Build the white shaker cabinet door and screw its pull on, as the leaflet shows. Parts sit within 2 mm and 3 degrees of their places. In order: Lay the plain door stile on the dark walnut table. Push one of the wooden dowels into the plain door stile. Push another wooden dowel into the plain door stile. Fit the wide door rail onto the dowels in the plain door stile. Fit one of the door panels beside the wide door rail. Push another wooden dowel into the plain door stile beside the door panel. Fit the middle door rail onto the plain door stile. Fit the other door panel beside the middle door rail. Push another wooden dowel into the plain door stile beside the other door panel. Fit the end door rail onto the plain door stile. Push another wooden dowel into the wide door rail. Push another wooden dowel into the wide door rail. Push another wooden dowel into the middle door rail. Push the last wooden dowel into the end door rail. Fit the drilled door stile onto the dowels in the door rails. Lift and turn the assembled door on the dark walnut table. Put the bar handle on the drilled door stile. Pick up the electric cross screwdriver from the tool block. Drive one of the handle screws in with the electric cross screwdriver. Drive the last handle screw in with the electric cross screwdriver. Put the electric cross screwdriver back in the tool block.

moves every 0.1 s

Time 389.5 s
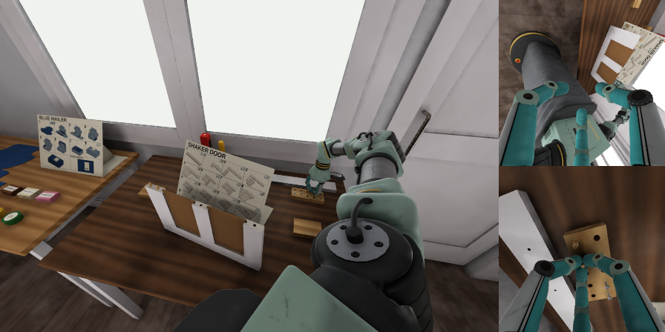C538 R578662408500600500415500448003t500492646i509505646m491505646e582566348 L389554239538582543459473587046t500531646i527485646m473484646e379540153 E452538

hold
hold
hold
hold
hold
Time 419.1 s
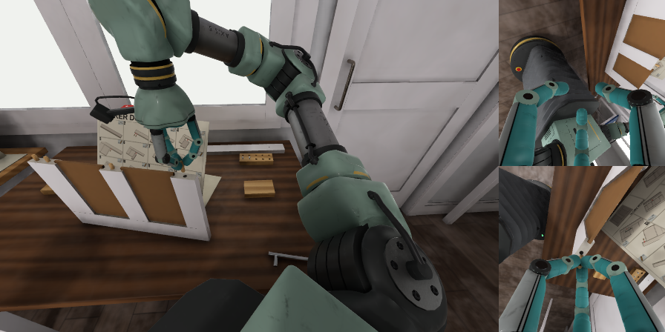C538 R464557326500600500514500599003t500489645i506503645m491506646e522525356 L389554239538582543459473587046t500531646i527485646m473484646e379540153 E452538

hold
hold
hold
hold
R500501500497500499500t500504499m508495496
R500503501494500498500
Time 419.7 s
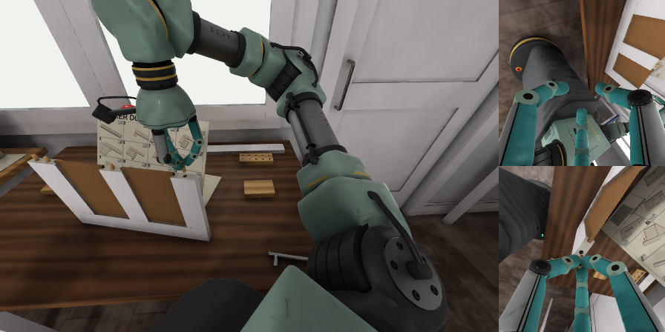C538 R465558327501600499514501599003t500489645i506503645m491506646e522525357 L389554239538582543459473587046t500531646i527485646m473484646e379540153 E452538

R499505502492500496500e494511503
R499506502491500496500
R499505501
R500504500
R501503500
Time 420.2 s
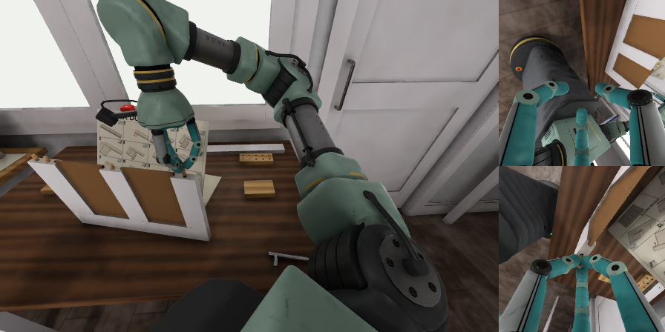C538 R464560327505599490514509599003t500489646i506503646m491506646e521529357 L389554239538582543459473587046t500531646i527485646m473484646e379540153 E452538

R502503500
R502503500
R501503500
hold
R501502499
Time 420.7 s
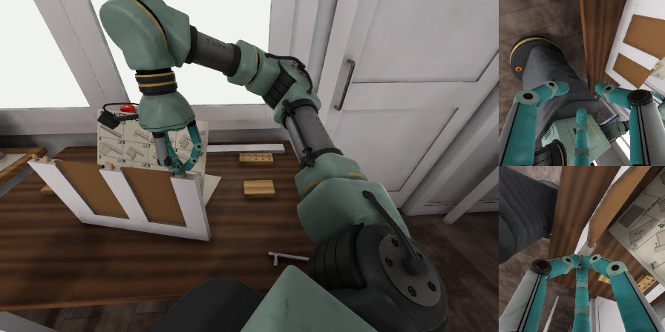C538 R464561327505599490514509599003t500489646i506503646m491506646e521530358 L389554239538582543459473587046t500531646i527485646m473484646e379540153 E452538

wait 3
Rt500504498i496498498m506497497
Rt500501499i499499499m502499499
Rt500499500i501500500m499500500
Rt500498500i502501500m498501500
Rt500497500i503502500m497501500
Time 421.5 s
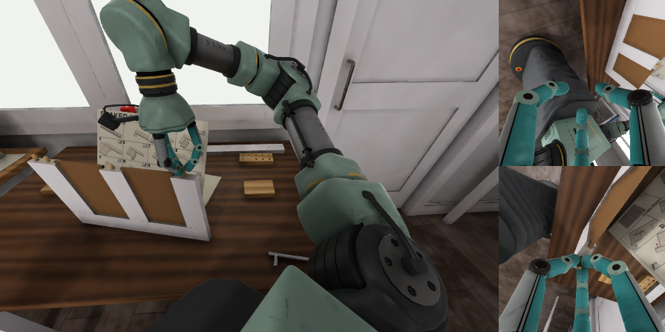C538 R464562327505599490514509599006t500487646i507504646m490507646e521530358 L389554239538582543459473587046t500531646i527485646m473484646e379540153 E452538

Rt500496500i504503500m496502500
Rt500488501i513508501m489506501
Rt500484501i518510501m486508501
R501499500i515509501
Rm493504500
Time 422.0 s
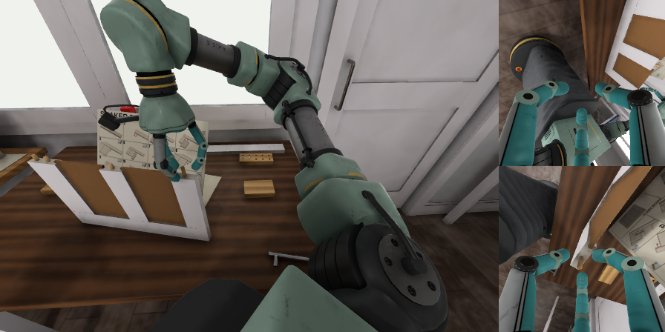C538 R464562327505599490514509599041t500470647i524514646m476515647e521530358 L389554239538582543459473587046t500531646i527485646m473484646e379540153 E452538

hold
hold
Rm499500500
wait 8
R503499500503501501500
R504501501506501503500
R504512501508501504500
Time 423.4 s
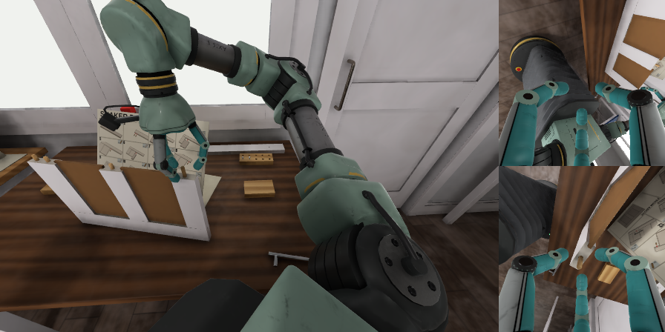C538 R464562327504600493515507599045t500469647i526515647m474515647e521530358 L389554239538582543459473587046t500531646i527485646m473484646e379540153 E452538

R504526501508500504500
R503542501
R502550501503500502500
R502550501
R501544500
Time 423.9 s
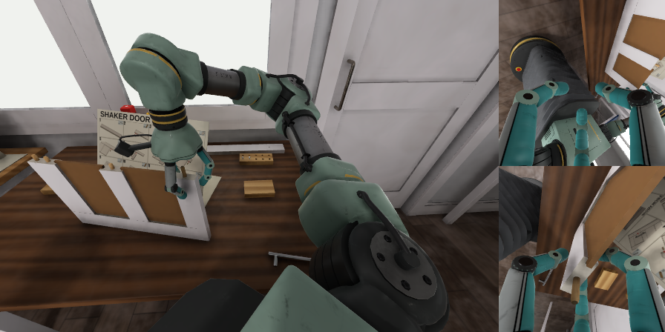C538 R465577328500600500515500599045t500469647i526515647m474515647e523539360 L389554239538582543459473587046t500531646i527485646m473484646e379540153 E452538

R502532499
R501522499
R501515499
R501514500
R502515500e498515501
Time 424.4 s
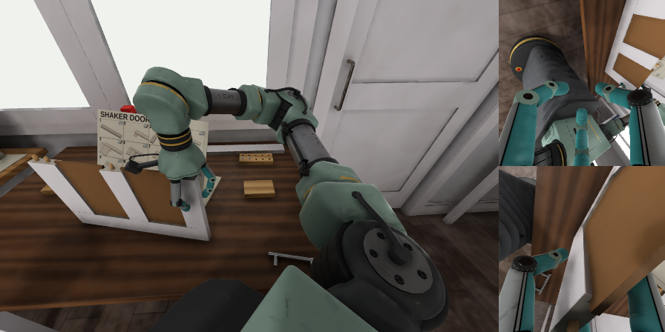C538 R464586328499600500515500599045t500469647i526515647m474515647e524545362 L389554239538582543459473587046t500531646i527485646m473484646e379540153 E452538

R502517500e498515501
R502519500
R502520500
R502519500
hold
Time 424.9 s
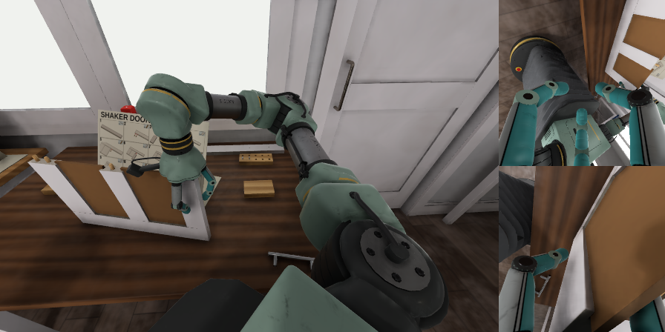C538 R464588328499600500515501599045t500469647i526515647m474515647e523548363 L389554239538582543459473587046t500531646i527485646m473484646e379540154 E452538

hold
R503517501
hold
hold
hold
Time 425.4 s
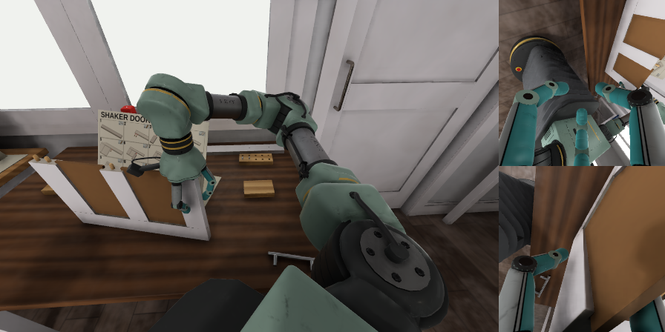C538 R464588329498600499515501599045t500469647i526515647m474515647e524548363 L389554239538582543459473587046t500531646i527485646m473484646e379540154 E452538

R503511500
R503504500
R503490501
R502473500
R502451500
R502431498
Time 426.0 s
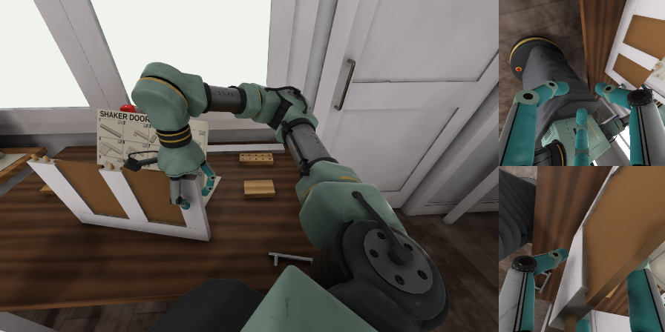C538 R465582328500600499515501599045t500469647i526515647m474515647e523543361 L389554239538582543459473587046t500531646i527485646m473484646e379540153 E452538

R503419499
R506416501
R518424511
R531436520
R538453524
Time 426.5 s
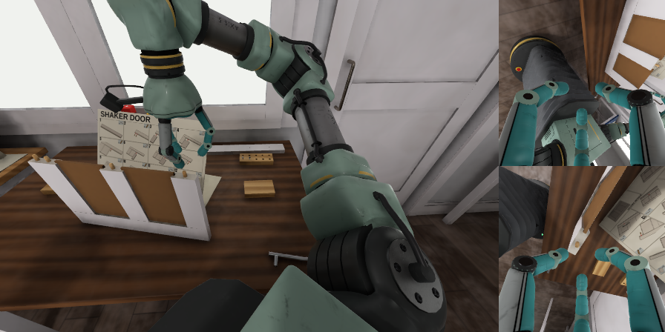C538 R469552331500600500515500599045t500469647i526515647m474515647e528521356 L389554239538582543459473587046t500531646i527485646m473484646e380540153 E452538

R535467522e541476489
R524482515e527485492
R513491508
hold
hold
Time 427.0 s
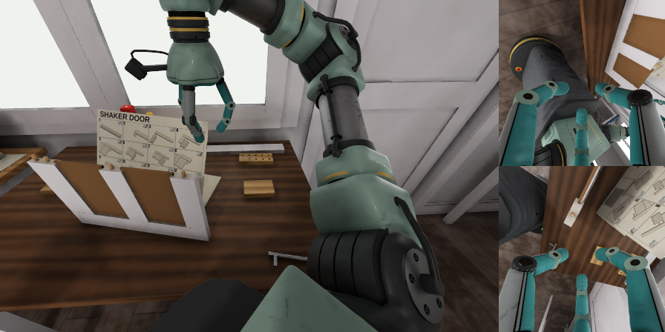C538 R477544337500600499515501599045t500469647i526515647m474515647e539515353 L389554239538582543459473587046t500531646i527485646m473484646e379540153 E452538

hold
hold
B499499500
R501499499 B495497500
B490495500
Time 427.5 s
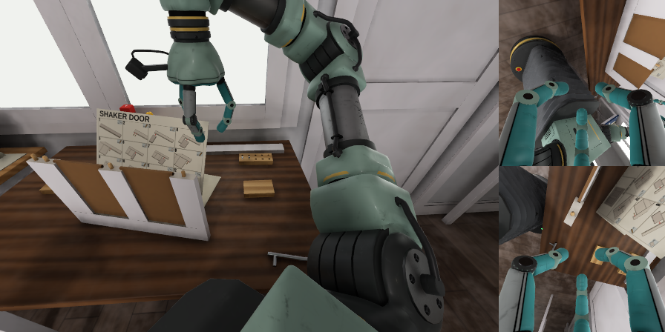C538 R478544336500600500515500599045t500469647i526515647m474515647e540515352 L389554239538582543459473587046t500531646i527485646m473484646e380540153 E452538

B484492500
B479489500
R503499499500500501500 B473485500
B468483500
R502500501 B463480500
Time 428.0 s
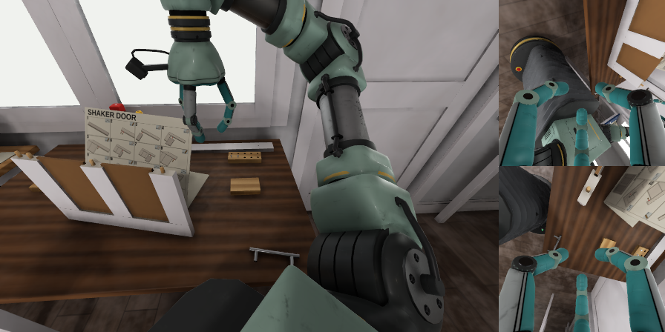C538 R478544336500600500515500599045t500469647i526515647m474515647e538515353 L390554238538582543459473587046t500531646i527485646m473484646e378540153 E452538

B458478500
B453475500
B449473499
B446471499
B443469500
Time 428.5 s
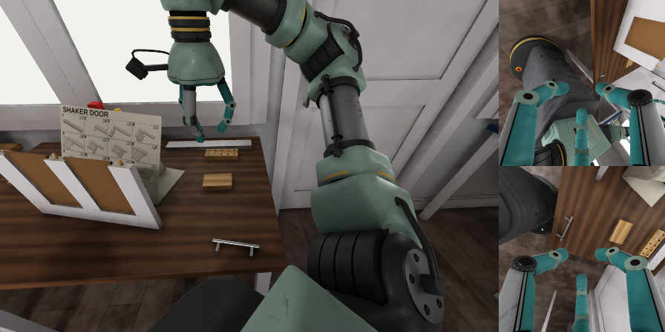C538 R477544336500600500515500599045t500469647i526515647m474515647e536515353 L389554238538582543459473587046t500531646i527485646m473484646e376540154 E452538

B440467500
B437466500
B434465499
B432464500
B431463500
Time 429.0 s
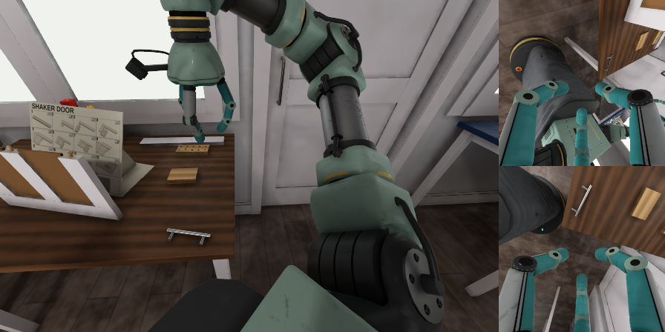C538 R477544336500600500515500599045t500469647i526515647m474515647e536515354 L389554239538582543459473587046t500531646i527485646m473484646e376540154 E452538

B431463500
R501499500 B431463499
B430463499
B431463500
B432463500
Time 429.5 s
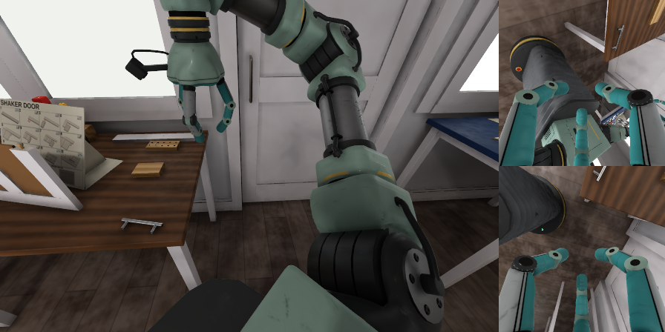C538 R477544337500600500515500599045t500469647i526515647m474515647e539515353 L389554239538582543459473587046t500531646i527485646m473484646e379540153 E452538

B433464500
B435465500
B438467500
B441468500
B443470499
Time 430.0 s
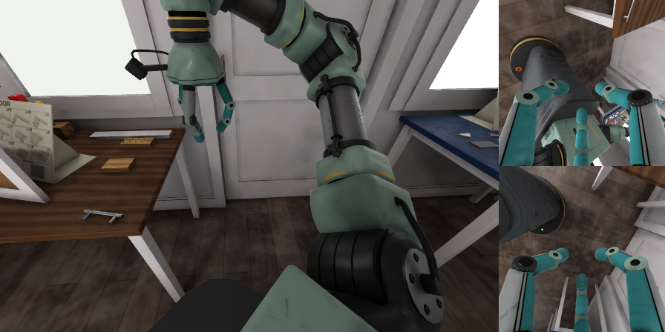C538 R477544337500600500515500599045t500469647i526515647m474515647e536515354 L389554239538582543459473587046t500531646i527485646m473484646e376540154 E452538

B447472500
B451474500
B455476500
B460478499
B465481500
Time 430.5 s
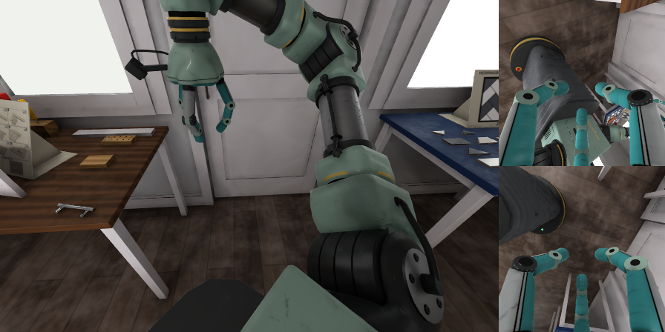C538 R477544337499600500515500599045t500469647i526515647m474515647e536515353 L389554239538582543459473587046t500531646i527485646m473484646e376540154 E452538

B470484500
B474487500
B480489500
B486492500
B492495500
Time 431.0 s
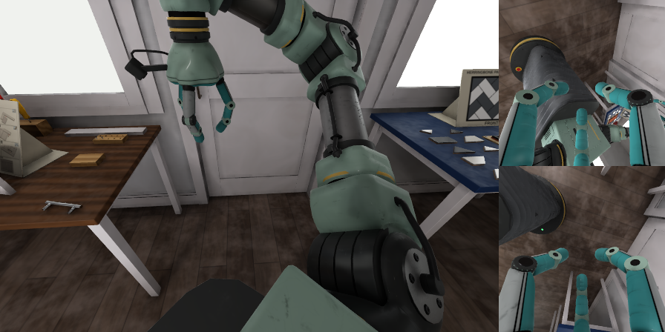C538 R477544337499600500515500599045t500469647i526515647m474515647e538515353 L389554239538582543459473587046t500531646i527485646m473484646e378540154 E452538

hold
B503500498
B508500495
B513499491
B518498488
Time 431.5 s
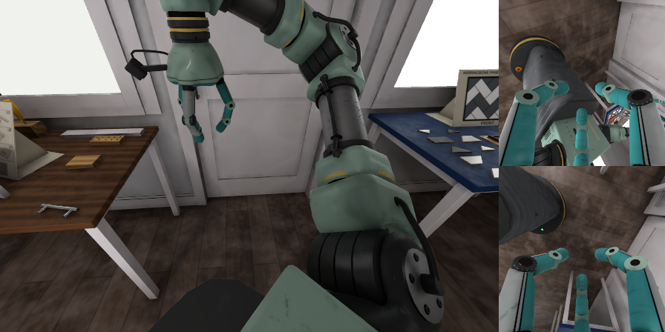C538 R477544337500600500515500599045t500469647i526515647m474515647e539515353 L389554239538582543459473587046t500531646i527485646m473484646e380540153 E452538

B524497485
B529496482
B533496478
B537496475
B542495473
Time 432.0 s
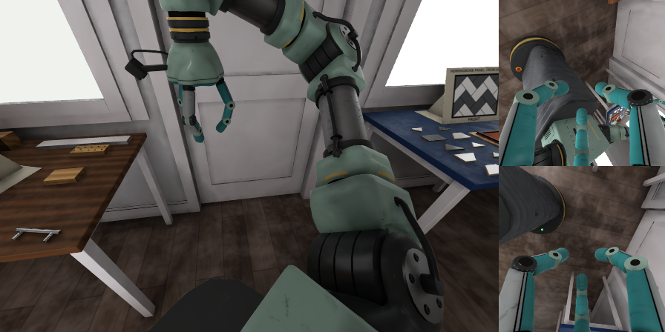C538 R477544337500600500515500599045t500469647i526515647m474515647e539515352 L389554239538582543459473587046t500531646i527485646m473484646e381540151 E452538

B546494470
B549493468
B552493465
B556493464
B559492462
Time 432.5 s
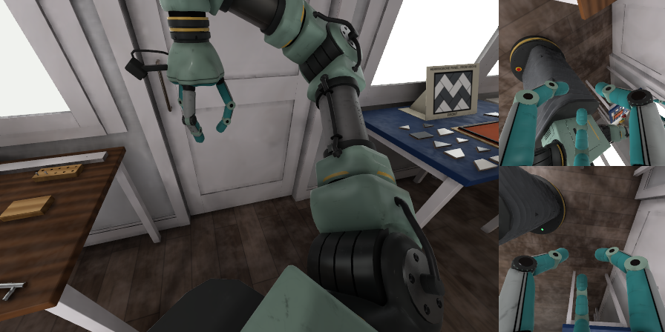C538 R477544337500600500515500599045t500469647i526515647m474515647e539515351 L389554239538582543459473587046t500531646i527485646m473484646e382540150 E452538

B561492460
B562491459
B564491458
B565491457
B566491456
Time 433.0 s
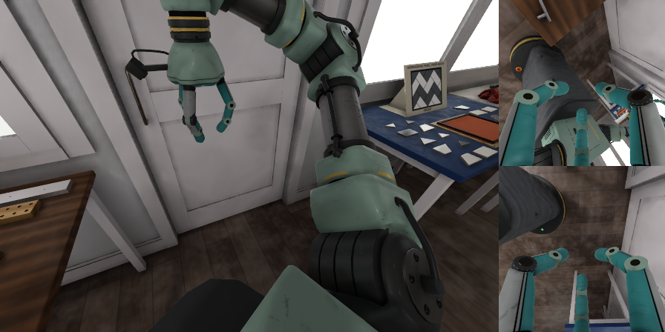C538 R477544337500600500515500599045t500469647i526515647m474515647e540515351 L389554239538582543459473587046t500531646i527485646m473484646e383540149 E452538

B566491456
B567491457
B566491457
B565491458
B563491458
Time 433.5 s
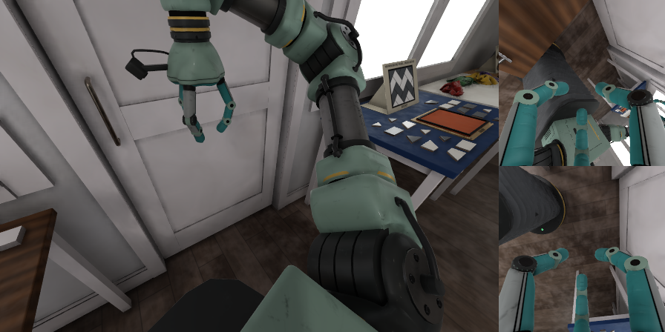C538 R477544336500600500515500599045t500469647i526515647m474515647e540515351 L389554239538582543459473587046t500531646i527485646m473484646e383540149 E452538

B562491459
B559491461
B557492463
B554493465
B551494466
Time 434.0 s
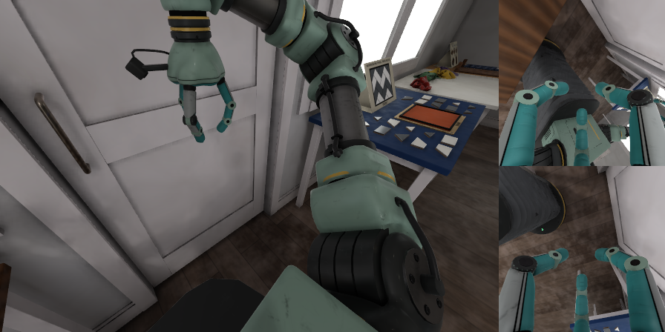C538 R477544336500600500515500599045t500469647i526515647m474515647e540515351 L389554238538582543459473587046t500531646i527485646m473484646e382540149 E452538

B547494469
B544494471
B540495474
B535496477
B530497481
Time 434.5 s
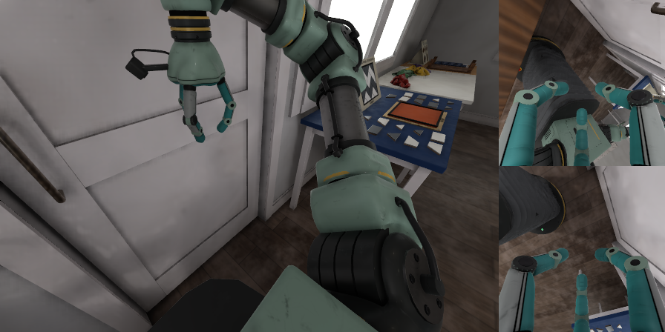C538 R478544336500600500515500599045t500469647i526515647m474515647e540515351 L389554238538582543459473587046t500531646i527485646m473484646e381540150 E452538

B525497484
B521498486
B516498489
B511499493
hold
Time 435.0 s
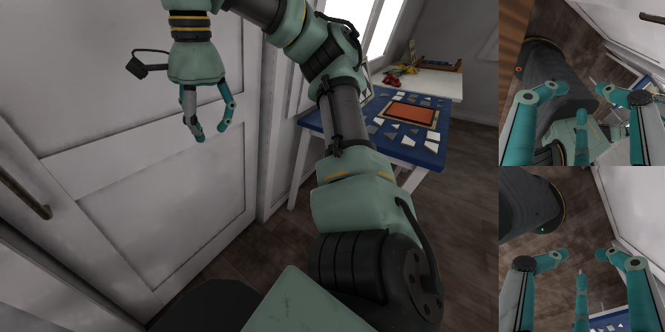C538 R478544336500600500515500599045t500469647i526515647m474515647e540515352 L389554238538582543459473587046t500531646i527485646m473484646e380540152 E452538

hold
hold
hold
hold
hold
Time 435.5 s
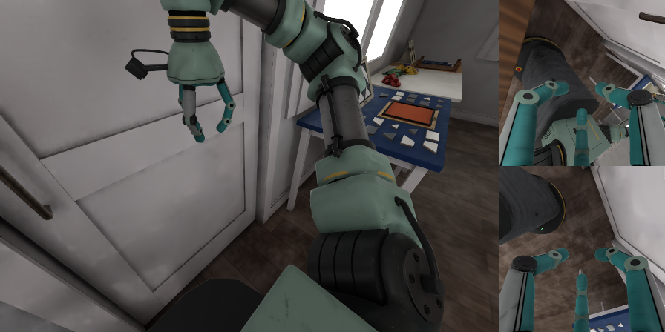C538 R477544337500600500515500599045t500469647i526515647m474515647e539515353 L389554239538582543459473587046t500531646i527485646m473484646e379540153 E452538

hold
hold
hold
E503500
E518500
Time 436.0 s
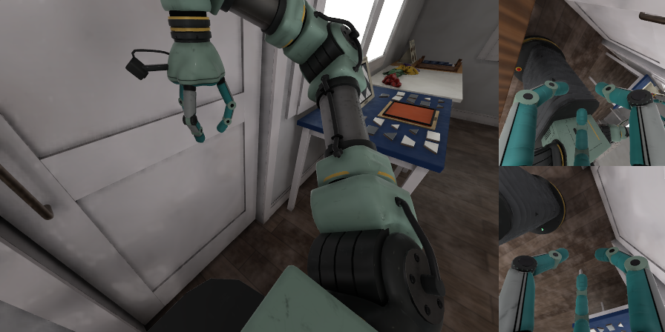C538 R478544337500600500515500599045t500469647i526515647m474515647e540515352 L389554239538582543460473587046t500531646i527485646m473484646e379540154 E452538

E543500
E575500
L501499500 E607500
E634500
E654500
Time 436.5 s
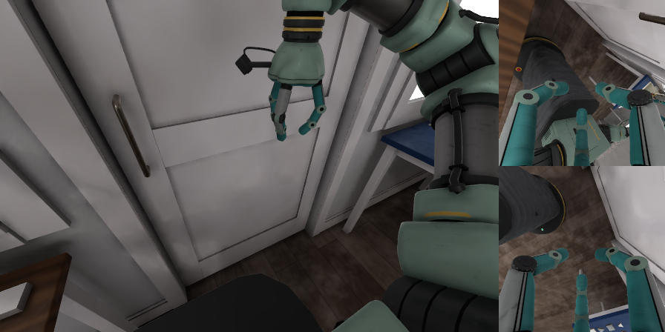C538 R528544335499600500557500582045t500469647i526515647m474515647e591515322 L406554287553582522502473596046t500531646i527485646m473484646e359540215 E478538

E665500
E668500
E662500
E647500
E624500
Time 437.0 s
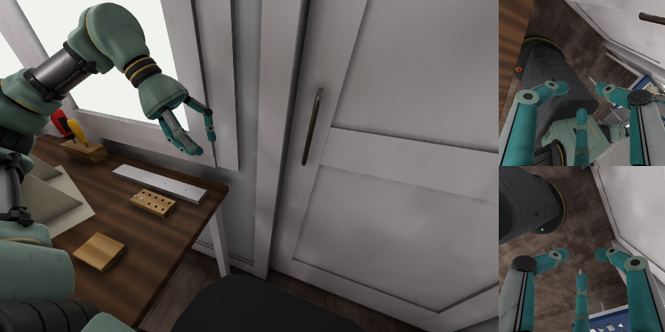C538 R598544280500600500599500513045t500469647i526515647m474515647e631515225 L480554338552582476573473563046t500531646i527485646m473484646e395540324 E526538

E594500
E559500
hold
hold
hold
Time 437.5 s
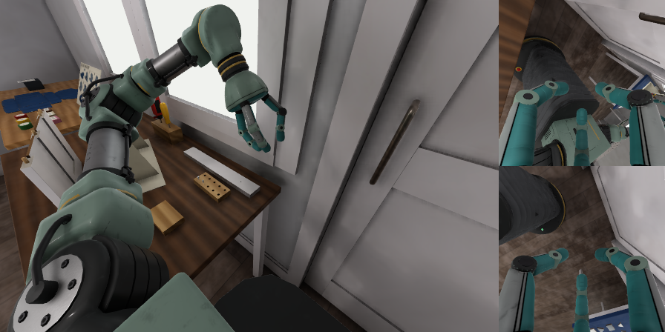C538 R609544252500600500599500487045t500469647i526515647m474515647e626515191 L510554339544582463587473542046t500531646i527485646m473484646e424540348 E541538

hold
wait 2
L494506507501499502500t500503500i503498500m498499500
L487514516502497505500t500511500i510494500m490494500
L476526531503494509500t500519500i517490500m483490500
L468536542504491512500t500523500i520488500m479488500
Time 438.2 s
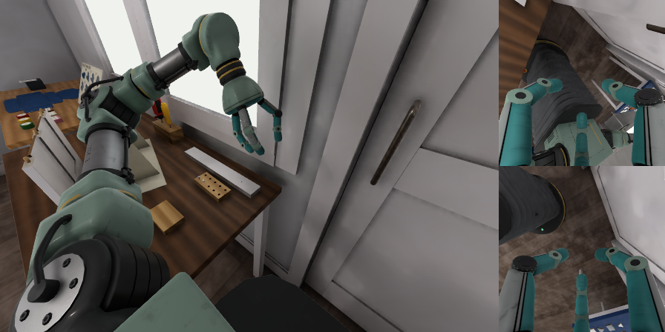C538 R609544252500600500599500486045t500469647i526515647m474515647e625515190 L506559345540585466587477544073t500545647i538478647m462478647e423541348 E541538

L462544551505490515500i515491500
L459548554506489516500
L458550556507489516500
L457550557508488516500
L457550557509488516500
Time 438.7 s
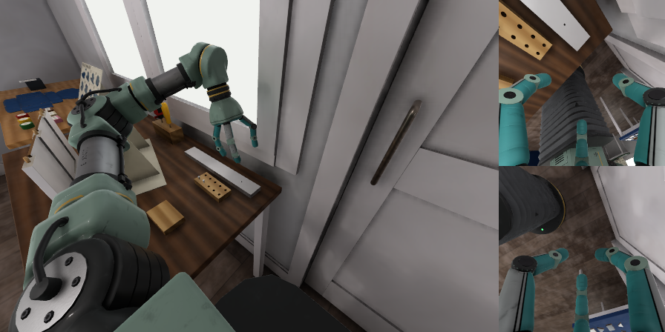C538 R609544252500600500599500486045t500469647i526515647m474515647e626515190 L489579367526594478582490556099t500558646i550471647m450471647e417545345 E541538

L457550557509487516500
L457550557509487515500
L458550557510487515500
L458549556510488514500
L460547554510488513500
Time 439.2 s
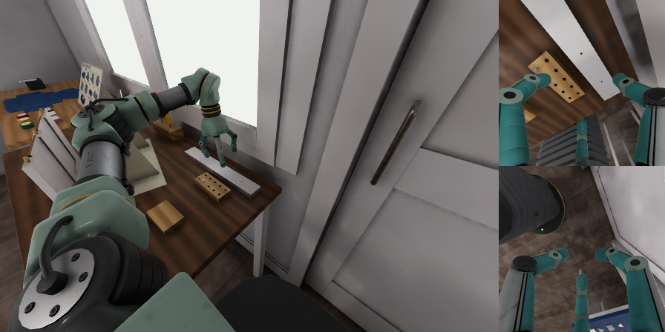C538 R609544252500600500599500486045t500469647i526515647m474515647e626515190 L472599390509599492573499569099t500558646i550471647m450471647e417549345 E541538

L466539546509490511500
L474531535508492509500
L484518521
hold
L497501503502499501500
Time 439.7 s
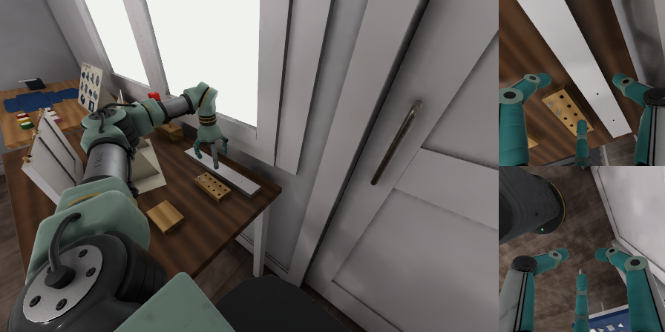C538 R609544252500600500599500486045t500469647i526515647m474515647e626515190 L463609402500600500567500575099t500558646i550471647m450471647e419552347 E541538

L500499500
hold
hold
L501506499
L502516500e504501501
L502529500e505506503
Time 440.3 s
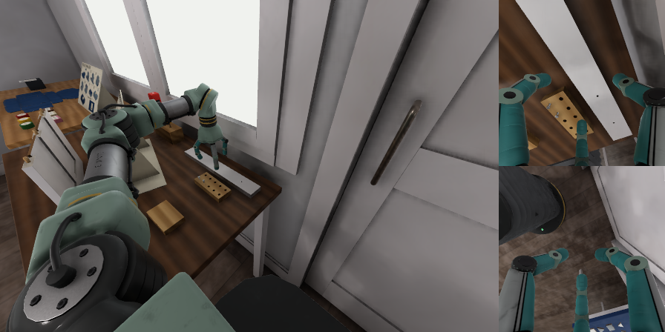C538 R609544252500600500599500486045t500469647i526515647m474515647e626515190 L463610402500600500566500575099t500558646i550471647m450471647e419552347 E541538

L502536500
L501534500
L500527499
L500516499
hold
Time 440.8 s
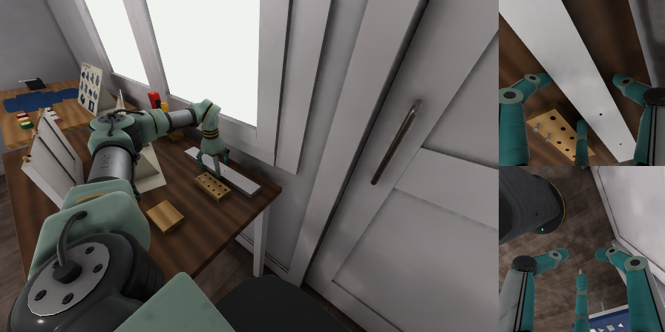C538 R609544252500600500599500486045t500469647i526515647m474515647e626515190 L464623402500600500566500575099t500558646i550471647m450471647e420555347 E541538

hold
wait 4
L501498498
hold
hold
hold
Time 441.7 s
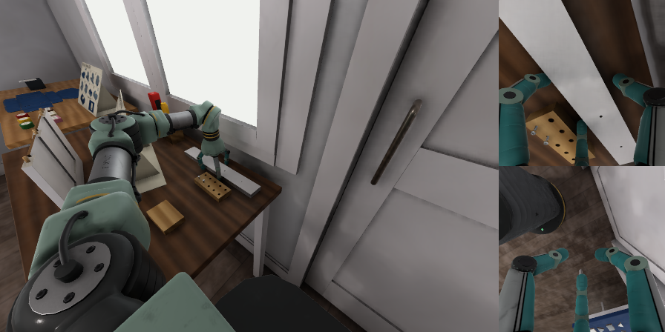C538 R609544252500600500599500486045t500469647i526515647m474515647e626515190 L464624402500600500566500575099t500558646i550471647m450471647e420556347 E541538

Lt500494500i496502500m504502500
Lt500493500
Lt500495500i496502500m504503500
Li496503500m504503500
Li496503500m504503500
Lt500497500i496503500m505502500
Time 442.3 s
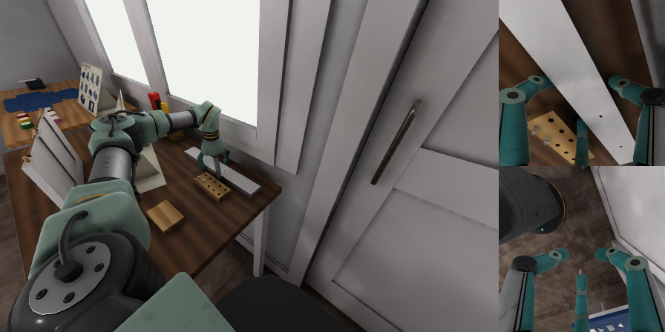C538 R609544252500600500599500486045t500469647i526515647m474515647e626515190 L464624402500600500566500575087t500552646i544474647m455475647e420556347 E541538

Lt500495500i496502500m505502500
Lt500495500i496502500m504502500
Lt500495500i496503500m504503500
Lt500495500i496503500m500501500
Lt500501500i496503500
L500498499t500501500i496503500
Li496503500
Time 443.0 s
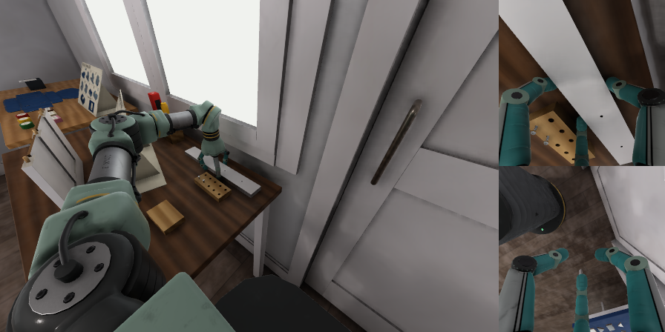C538 R609544252500600500599500486045t500469647i526515647m474515647e626515190 L464624402500600500566500575078t500548647i539477647m459476647e420556347 E541538

Li496503500
Li496503500
Li496503500
Li496504500
Li496504499
Li499502499m502501500
Lt500489499i488508497m513507498
Lt500479496i477515492m525514494
Lt500473493i470519487m530517489
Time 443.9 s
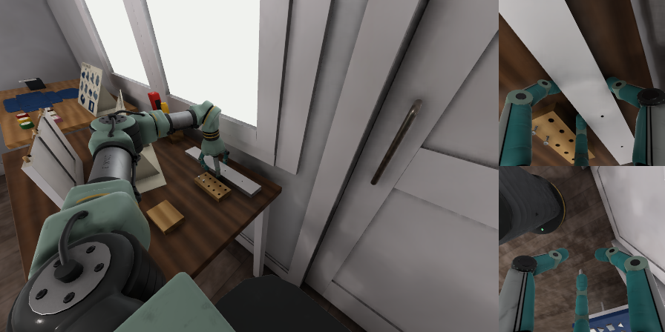C538 R609544252500600500599500486045t500469647i526515647m474515647e626515190 L464624402500600500566500575065t500547647i530479646m467479646e420556347 E541538

Lt500473492i477519489m521517491
Lt500467490i482521490m515518492
Lt500470492i483519491m515516493
Li484518491
hold
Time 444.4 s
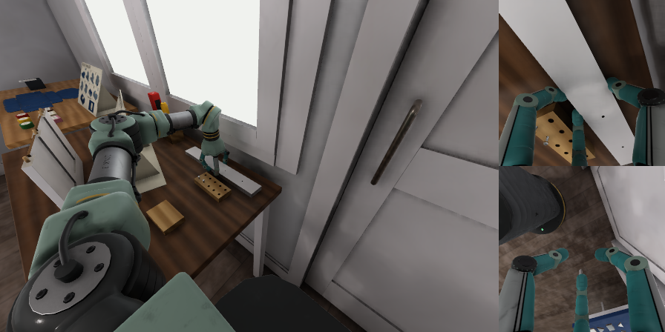C538 R609544252500600500599500486045t500469647i526515647m474515647e626515190 L464624402500600500566500575052t500546646i519480643m480480643e420556347 E541538

hold
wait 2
L500491499500499500500i486519491m512517493
L500484498
L500470497
L502458494500499499500
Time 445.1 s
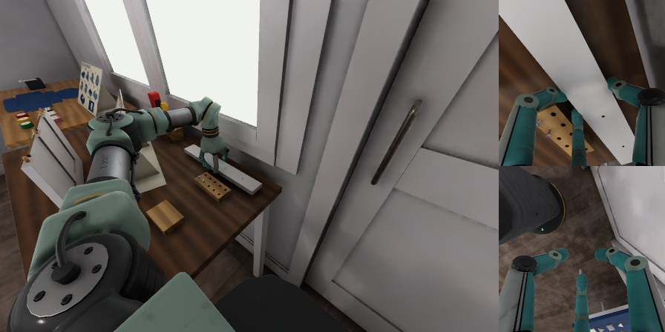C538 R609544252500600500599500486045t500469647i526515647m474515647e626515190 L464619402500600500566500575051t500546647i518480643m480480643e420555347 E541538

L508449484498497497500i487520491m512518492
L516445474496496495500
L524446464494494493500
L528448459492494493500
L530450457491493492500
